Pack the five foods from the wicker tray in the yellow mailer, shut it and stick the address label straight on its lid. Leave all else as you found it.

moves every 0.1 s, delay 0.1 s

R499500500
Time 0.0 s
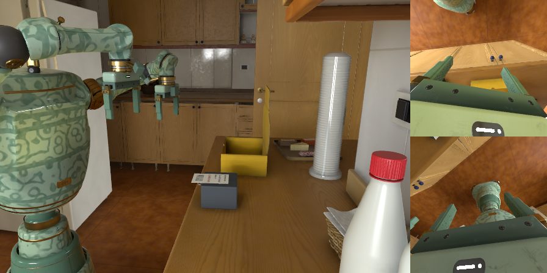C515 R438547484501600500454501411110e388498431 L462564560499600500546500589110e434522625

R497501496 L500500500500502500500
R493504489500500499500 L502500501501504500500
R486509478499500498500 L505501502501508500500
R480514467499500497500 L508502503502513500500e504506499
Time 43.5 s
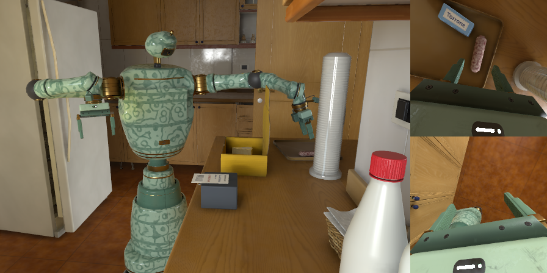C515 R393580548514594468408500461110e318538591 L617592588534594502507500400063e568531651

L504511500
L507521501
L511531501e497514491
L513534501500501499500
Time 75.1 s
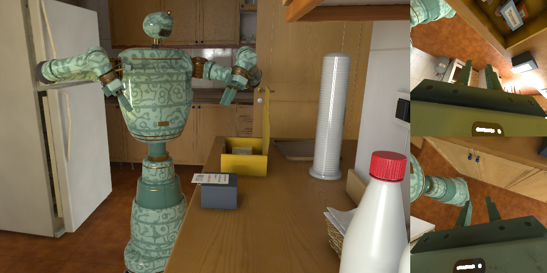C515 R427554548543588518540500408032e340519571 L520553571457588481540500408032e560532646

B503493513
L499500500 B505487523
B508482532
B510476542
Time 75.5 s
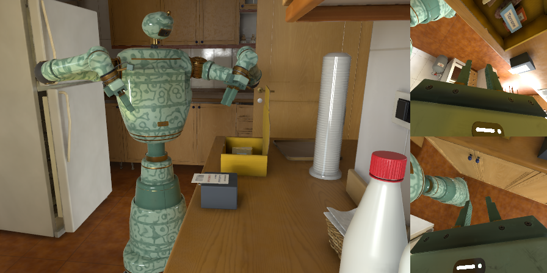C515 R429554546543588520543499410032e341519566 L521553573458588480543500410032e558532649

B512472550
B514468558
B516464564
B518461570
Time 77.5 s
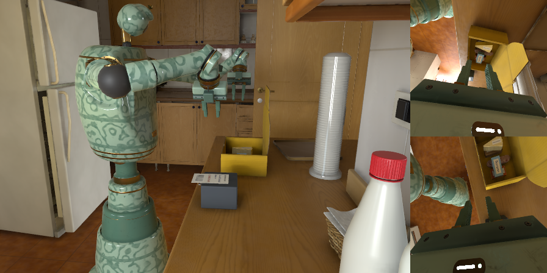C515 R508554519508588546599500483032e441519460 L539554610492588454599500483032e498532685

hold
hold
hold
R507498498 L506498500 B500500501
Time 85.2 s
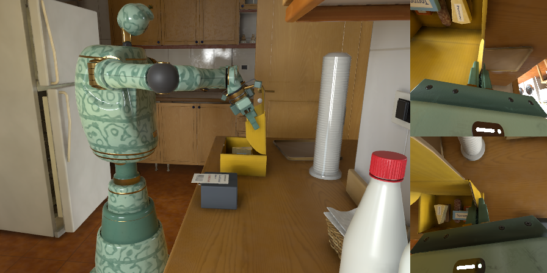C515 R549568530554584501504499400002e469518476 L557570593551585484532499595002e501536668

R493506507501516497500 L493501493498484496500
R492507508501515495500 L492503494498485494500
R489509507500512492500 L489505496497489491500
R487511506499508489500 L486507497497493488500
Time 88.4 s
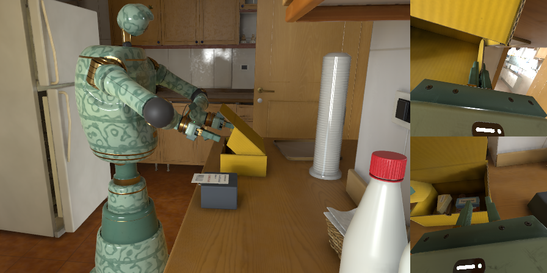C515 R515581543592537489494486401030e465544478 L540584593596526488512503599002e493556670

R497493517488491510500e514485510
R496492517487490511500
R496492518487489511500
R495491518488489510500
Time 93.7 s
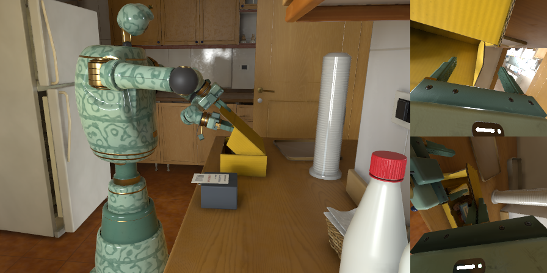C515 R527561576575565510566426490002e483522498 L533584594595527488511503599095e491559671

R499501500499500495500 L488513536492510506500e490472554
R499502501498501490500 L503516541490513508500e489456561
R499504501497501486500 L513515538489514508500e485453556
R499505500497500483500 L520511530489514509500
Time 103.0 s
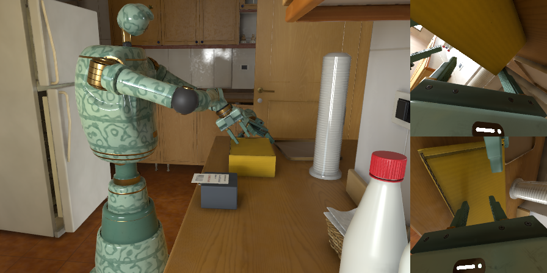C515 R542589569557582494581442491047e483538506 L565592586519524405585545529095e493555669

R490482467501498495500 L497483511505509489500
R487490455501498493500 L496490499506510487500
R484498450501498493500 L496495493506510486500
R481502450501498493500 L496497493507511485500
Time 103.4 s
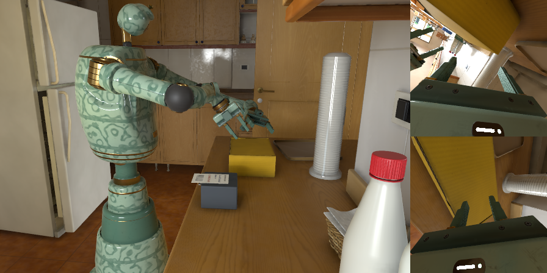C515 R539581557563578496577437492047e478535492 L565584592513528405592531522095e494550674

R478503452500498493500 L496497494507511485500
R476503453500498493500 L495496493507510486500
R475503454501498493500e453497460 L495497493507510486500
R473504455501498493500e448494462 L497496494506510486500
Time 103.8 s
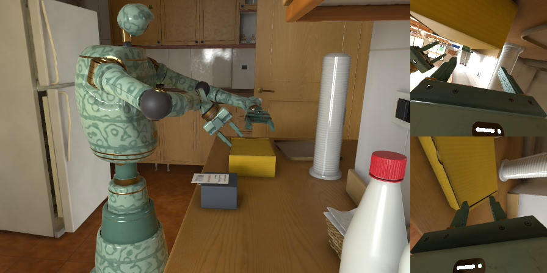C515 R531582536571571498570429494047e461537472 L563583589505535407599509509095e497546671

R471505456500498493500 L497496494506511486500
R470505457500499493500 L496497494507511486500
R468505457500499493500 L496497494507510485500
R467505459500499493500 L496497494507510486500
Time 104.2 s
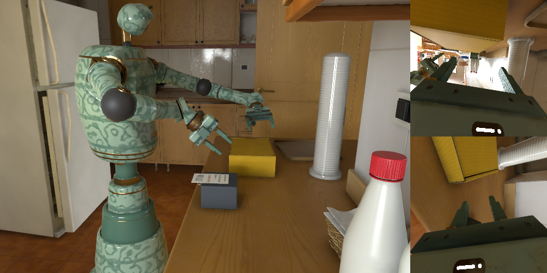C515 R519584517578563501563422496047e438534457 L562582586499544410599487493095e499543668

R466505460500499493500 L497496494507510486500
R466505461500499493500 L497497494507510486500
R465506461499499492500 L497497494506510485500
R465506461499500492500 L497497494506510486500
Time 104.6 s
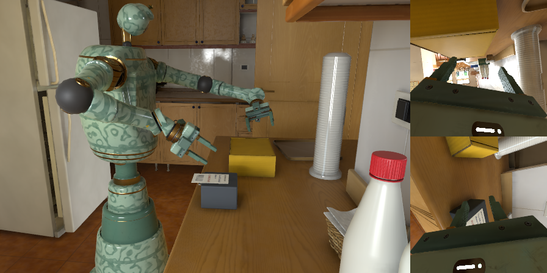C515 R504587499584555502555416497047e412526451 L561581584496553415592468476095e501539666

R464506462499500492500 L498497495507510486500
R466505464499499493500 L498497494507511486500
R469505467498499493500e470485506 L498497494507511486500
R477503475498499494500e479491505 L498497494507510486500
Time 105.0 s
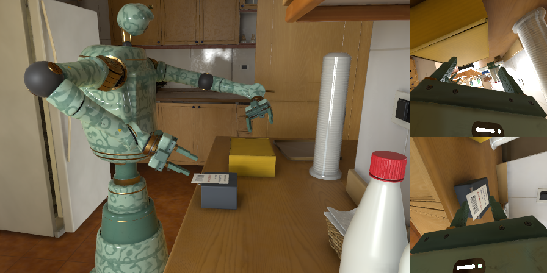C515 R489589483589546502546411499047e395516452 L560580581495562421578453459095e503535664

R485501484 L498496495506510485500
R492501493499500498500 L498497495506510485500
R498500498 L498497495507510486500
R500499500500500500500 L498496494507510486500
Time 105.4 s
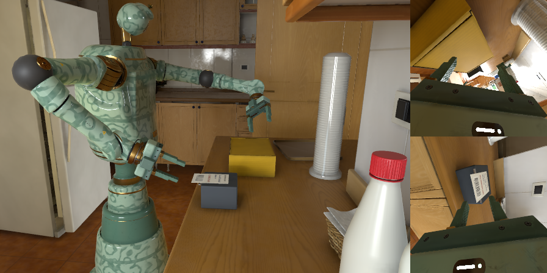C515 R481591475591541502541409501047e389513453 L559579579498570428559443443095e504531663

L498496494507510486500
L498496495507510486500
L499496495506510486500
L499497495506510486500
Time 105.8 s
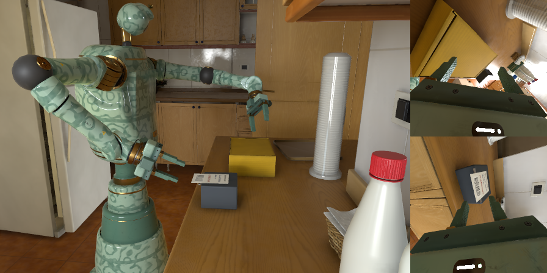C515 R481591475591541502541409501047e389513453 L559577577503577436537440429095e505526661

L499496495506509487500
L499497496504507491500
L499498498503504494500
L500499499501502497500
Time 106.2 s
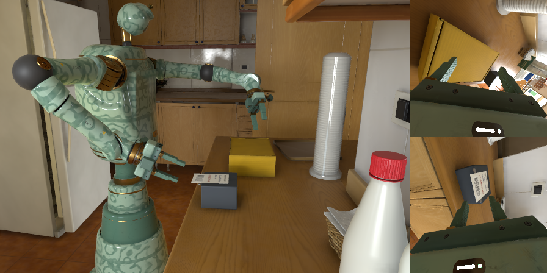C515 R481591475591541502541409501047e389513453 L558576575508580441516441421095e505523660

hold
L499500500
R500500500 L499499500500500500500
hold
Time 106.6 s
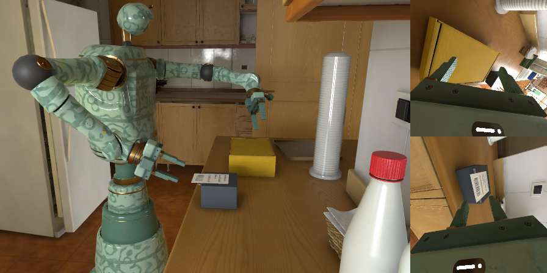C515 R481591475591541502541409501047e389513453 L558576574509581442513441420095e505523660

hold
R501501501500500498477
R502503502500501495500
R504505503500501491500
R506506504499501488500
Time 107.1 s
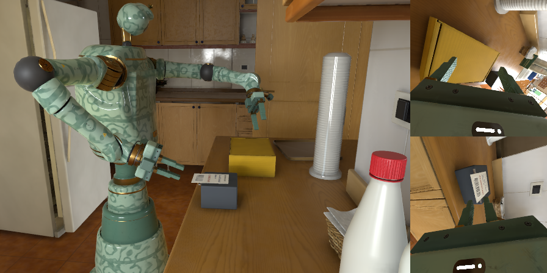C515 R482591476593538502538407500024e391515453 L558576574510581442513441420095e505523660

R507508506499501486500
R507509507500502484500
R508508507500502485500
R511507506499501487500
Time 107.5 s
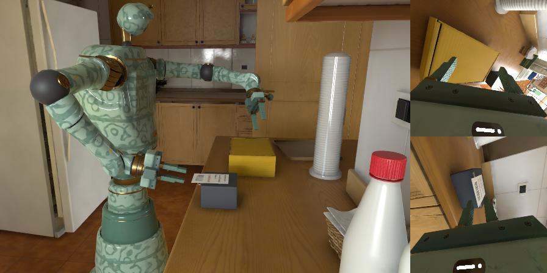C515 R485595478598518501518402500024e402524451 L558576574510581442513441420095e505523660

R515504503499501492500
R518502502500501496500
R517500500
R513500500500500500500
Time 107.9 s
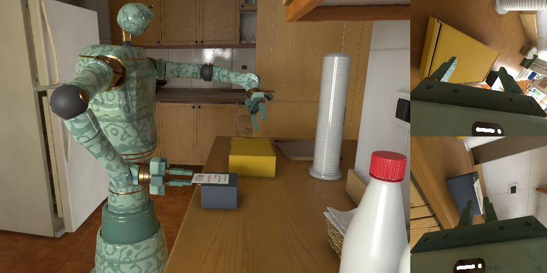C515 R491597480600505499505400500024e412532451 L558576574510581442513441420095e505523660

R507500500
hold
hold
hold
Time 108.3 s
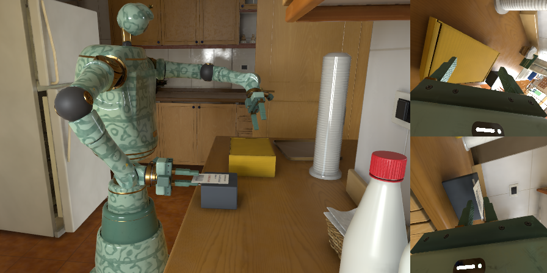C515 R495597480600505499505400500024e414533452 L558576574510581442513441420095e505523660

R500499500500500500497 L500500500500500500497
hold
R499500500500500500497 L499499500500500500497
R499500500
R499500500500500500497 L500499501500500500497
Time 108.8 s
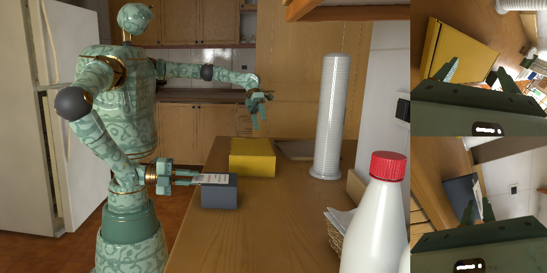C515 R495597480600505499505400500018e414533452 L558576574509581442513441420089e505523660

L500500501
R500499500500500500497 L500500500500500500497
hold
R500499501500500500497 L499499500500500500497
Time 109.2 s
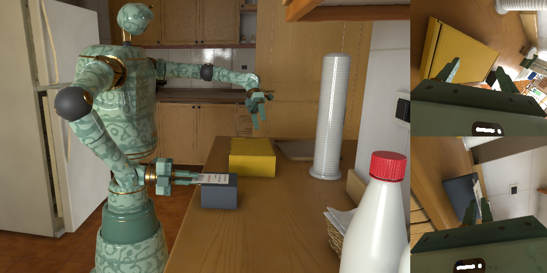C515 R495597480600505499505400500012e413533452 L558576574509581442513441420083e505523660

hold
R499500500500500500497 L500500500500500500497
R499500500 L500500500
L499500500500500500497
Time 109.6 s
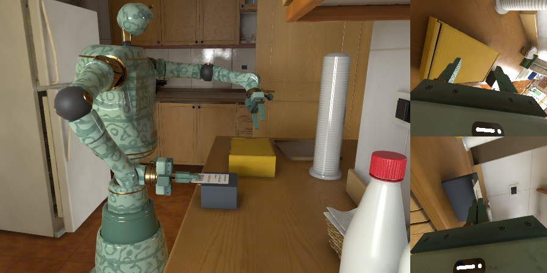C515 R495597480600505499505400500001e413533452 L558576574509581442513441420077e505523660

hold
L500499500500500500497
hold
L500499500500500500497
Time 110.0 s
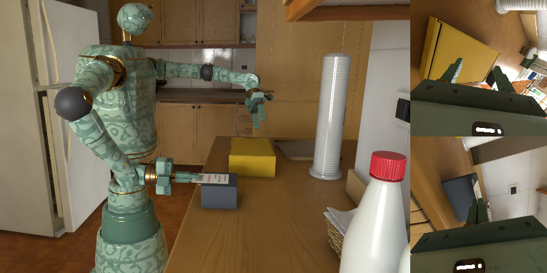C515 R495597480600504499504400500001e413533452 L558576574509581442513441420071e505523660

hold
L499500500500500500497
hold
L500500500500500500497
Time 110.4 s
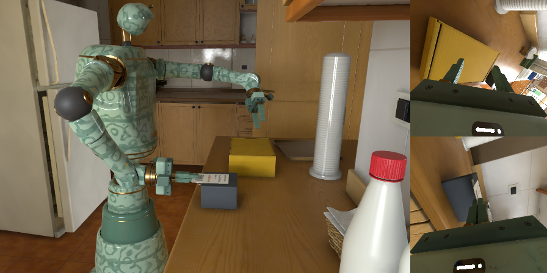C515 R495597480600504499504400500001e413533452 L558576574509581442513441420065e505523660

hold
L499499500500500500497
hold
L500499500500500500497
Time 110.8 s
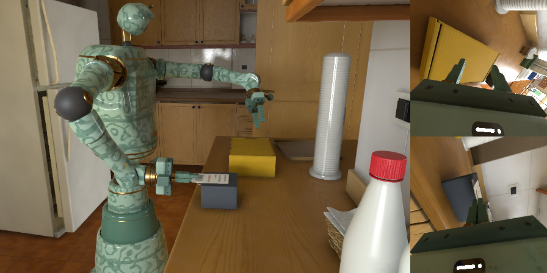C515 R495597480600504499504400500001e413533452 L558576574509581442513441420059e505523660

L500500500
L500500500500500500497
hold
L500499500500500500497
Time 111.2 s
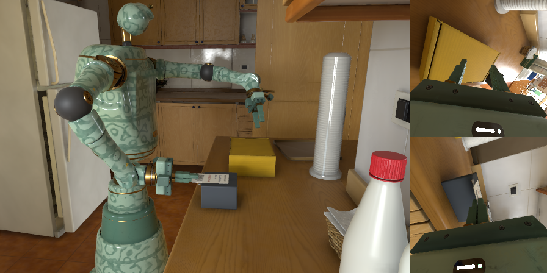C515 R495597480600504499504400500001e413533452 L558576574509581442513441420053e505523660

hold
L499500500500500500497
hold
L500500500500500500497
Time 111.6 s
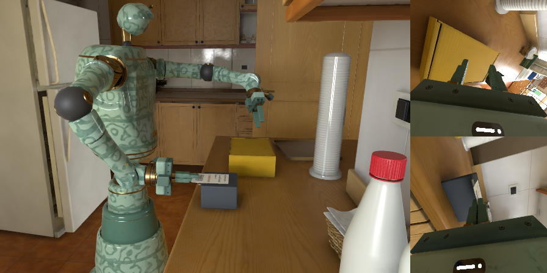C515 R495597480600504499504400500001e413533452 L558576574509581442513441420047e505523660

L500499500
hold
hold
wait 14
R499497500
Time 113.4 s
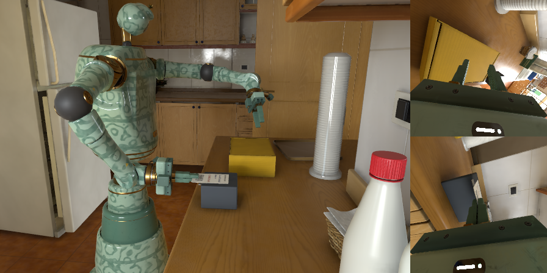C515 R495597480600504499504400500001e413533452 L558576574509581442513441420044e505523660

R497489500
R495479501
R493471502
R501470510
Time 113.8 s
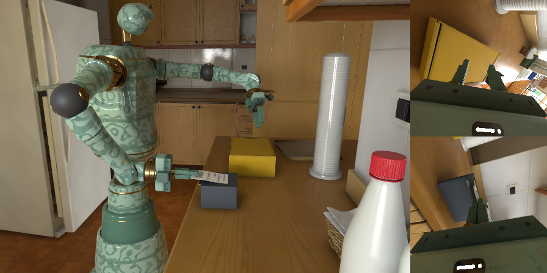C515 R494592480600505499505400500000e410530451 L559576574509581442513441420044e505523660

R513474524501499501500
R524481536501499503500
R529486544500500504500
R530490547500500504500
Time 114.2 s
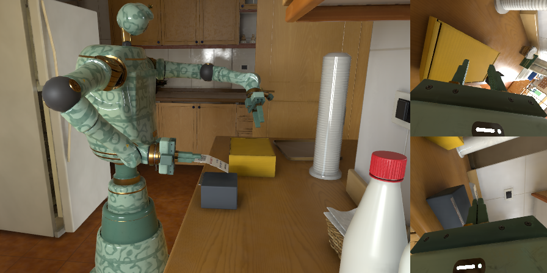C515 R499582489600507499507400499000e408527451 L558576574509581442513441420044e505523660

R529491547500500504500e546518507
R529492548501500504500e551518511
R529492549500500504500e553517515
R527492548500500505500
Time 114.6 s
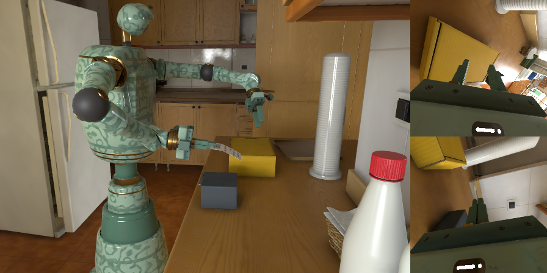C515 R511578509599513499513401499000e427535454 L558576574509581442513441420044e505523660

R527493549500500505500
R527494549501500505500
R527495549501500506500e548513533
R526497549500500507500e546509537
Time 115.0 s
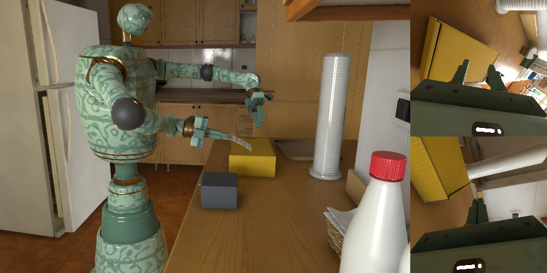C515 R523575530598519498519402498000e448543464 L558576574509581442513441420044e505523660

R526498549500500507500e542508541
R526500548501500507500e537507542
R525503545501500507500e532505542
R522505538501500507500
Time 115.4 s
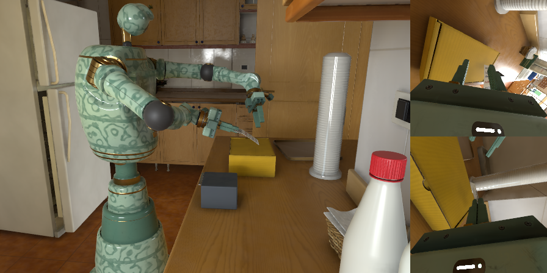C515 R535574551596529498529404497000e467546482 L558576574509581442513441420044e505523660

R516505526500500506500
R509503514500500504500
R503501505
hold
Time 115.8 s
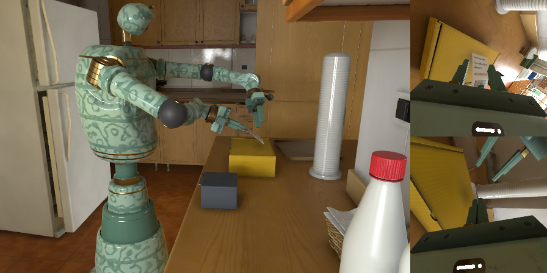C515 R542576563593537498537407497000e474547494 L558576574509581442513441420044e505523660

hold
hold
R499507501 L499502493
R499514501 L498504486
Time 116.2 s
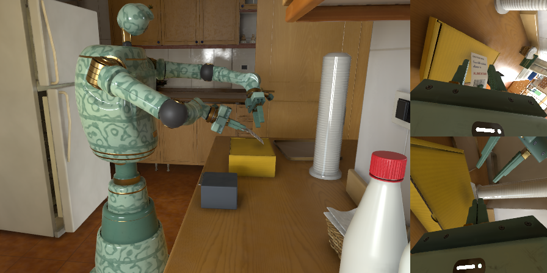C515 R543576563593538498538407496000e474547494 L558576574509581442513441420044e505523660

R498519501501500499500 L497507478
R497519501 L498508475500500499500
R495518501e498506502 L497509473
R495515501 L497509475
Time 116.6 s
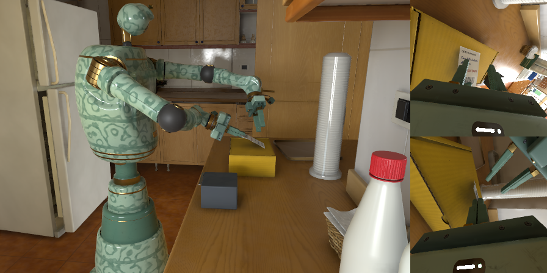C515 R542584564593537498537407496000e473551495 L558579565509581442513441420044e506525653

R495512501 L498514480
R495510501 L499520486
R496506501 L499523493
L499522499
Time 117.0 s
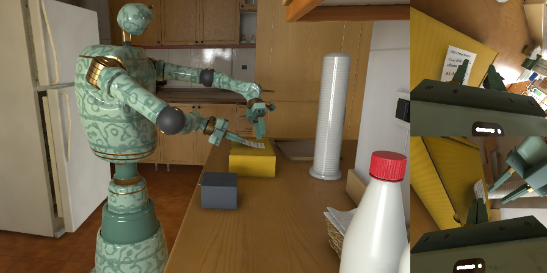C515 R540589564593537498537407496000e472553496 L557586557509581442513441420044e505528644

L500518501
R500499500 L500513500
L500509500
L500509500
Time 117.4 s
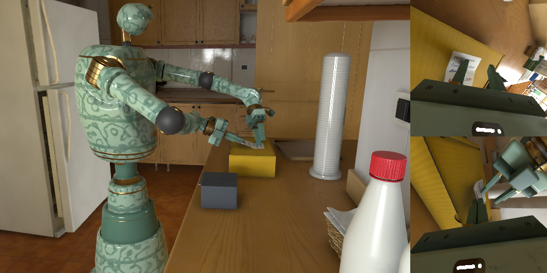C515 R540589564593537498537407496000e472554496 L557591557510581442513441420043e505532642

hold
hold
R500500500500499500514
hold
hold
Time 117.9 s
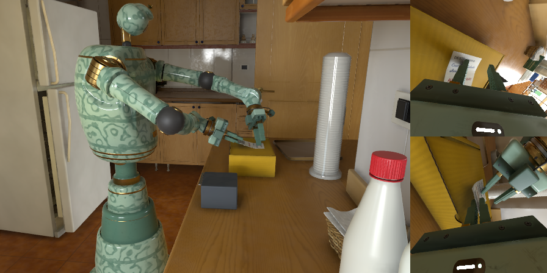C515 R540589564593537499537407496015e472554496 L557591557510581442513441420042e505532642

hold
R497499500
R490498500
R482496501
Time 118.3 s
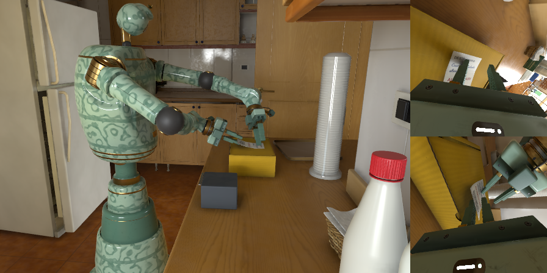C515 R538589564593537499537407496015e472554496 L557591557510581442512441420042e505532642

R476495501
R477491491e492503488
R484485474e489491474
R491480460e485481463 L500504499
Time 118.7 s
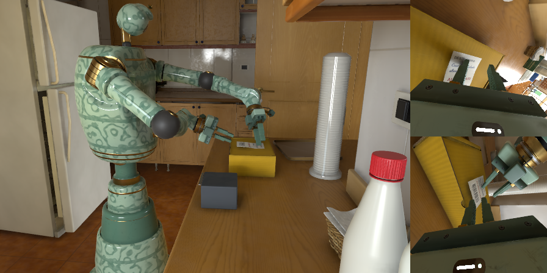C515 R529586562593537499537407496015e469556492 L557591557510581442512441420042e505533642

R495478453e480474458 L500495499
R496478452e476471458 L492491501
R495477452e472469460 L476492503
R493477455500501500500e469470463 L471500504
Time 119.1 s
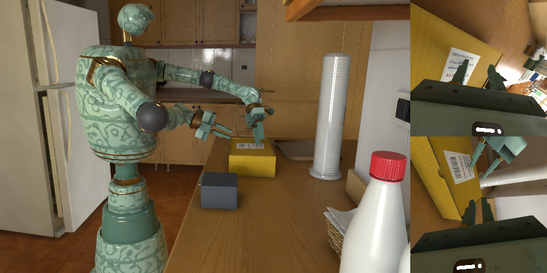C515 R526577542593537499537407496015e461546475 L555590557510581442513441420044e505531644

R494478458 L482508502
R497483464 L494511501
R498489474
R499493485 L499501500
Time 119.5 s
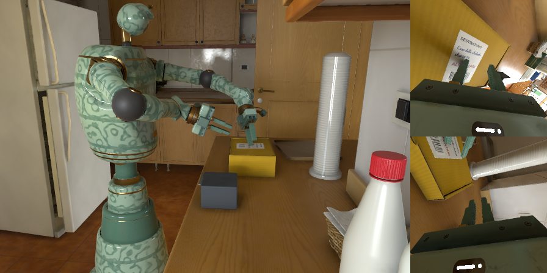C515 R524568526593537499537407496015e447535461 L548592558510581442513441420043e505531650

L498494500
R500499499 L489491501
L475493503
L473501504
